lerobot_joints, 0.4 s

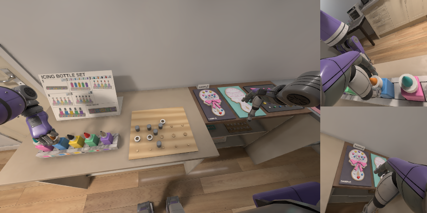R joints 110 104 -111 127 50 -64 62, 332 -450 1062, 0 0 -100, 88 -48 0, 96, tips 15 -12 123, 21 106 124, 4 106 125, -13 107 122. L joints 83 48 -104 36 113 -103 -168, 384 458 944, 1 -1 -100, 90 44 0, 27, tips 15 -25 124, 23 -67 125, 7 -66 125, -10 -43 56. Torso joints 537. Base. Camera 83 -12 1430, 65 -10 -75, -15 -99 0
{"right_j1.pos": 109.8, "right_j2.pos": 104.1, "right_j3.pos": -110.8, "right_j4.pos": 126.9, "right_j5.pos": 50.1, "right_j6.pos": -63.7, "right_j7.pos": 61.7, "right_grip.pos": 100, "right_thumb_x.pos": 15.0, "right_thumb_y.pos": -12.1, "right_thumb_z.pos": 123.1, "right_index_x.pos": 21.1, "right_index_y.pos": 105.7, "right_index_z.pos": 124.2, "right_middle_x.pos": 4.0, "right_middle_y.pos": 106.3, "right_middle_z.pos": 125.3, "right_ring_x.pos": -12.5, "right_ring_y.pos": 106.7, "right_ring_z.pos": 121.6, "left_j1.pos": 83.0, "left_j2.pos": 47.6, "left_j3.pos": -104.0, "left_j4.pos": 36.1, "left_j5.pos": 113.3, "left_j6.pos": -103.2, "left_j7.pos": -167.7, "left_grip.pos": 28, "left_thumb_x.pos": 15.0, "left_thumb_y.pos": -25.1, "left_thumb_z.pos": 124.0, "left_index_x.pos": 23.4, "left_index_y.pos": -66.8, "left_index_z.pos": 125.1, "left_middle_x.pos": 6.8, "left_middle_y.pos": -66.4, "left_middle_z.pos": 124.9, "left_ring_x.pos": -9.9, "left_ring_y.pos": -43.4, "left_ring_z.pos": 55.9, "t1.pos": 537.1, "forward.pos": 0.0, "left.pos": 0.0, "turn_left.pos": 0.0}

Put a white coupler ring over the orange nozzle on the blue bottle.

{"right_j1.pos": 109.8, "right_j2.pos": 104.1, "right_j3.pos": -110.8, "right_j4.pos": 126.9, "right_j5.pos": 50.1, "right_j6.pos": -63.7, "right_j7.pos": 61.7, "right_grip.pos": 100, "right_thumb_x.pos": 14.9, "right_thumb_y.pos": -12.0, "right_thumb_z.pos": 123.1, "right_index_x.pos": 21.1, "right_index_y.pos": 105.6, "right_index_z.pos": 124.3, "right_middle_x.pos": 3.9, "right_middle_y.pos": 106.3, "right_middle_z.pos": 125.3, "right_ring_x.pos": -12.6, "right_ring_y.pos": 106.7, "right_ring_z.pos": 121.6, "left_j1.pos": 81.8, "left_j2.pos": 48.1, "left_j3.pos": -101.8, "left_j4.pos": 34.1, "left_j5.pos": 115.8, "left_j6.pos": -102.8, "left_j7.pos": -162.4, "left_grip.pos": 31, "left_thumb_x.pos": 15.8, "left_thumb_y.pos": -23.9, "left_thumb_z.pos": 124.0, "left_index_x.pos": 23.2, "left_index_y.pos": -69.6, "left_index_z.pos": 125.3, "left_middle_x.pos": 6.3, "left_middle_y.pos": -68.9, "left_middle_z.pos": 125.0, "left_ring_x.pos": -9.9, "left_ring_y.pos": -43.5, "left_ring_z.pos": 55.9, "t1.pos": 537.1, "forward.pos": 0.0, "left.pos": 0.0, "turn_left.pos": 0.0}
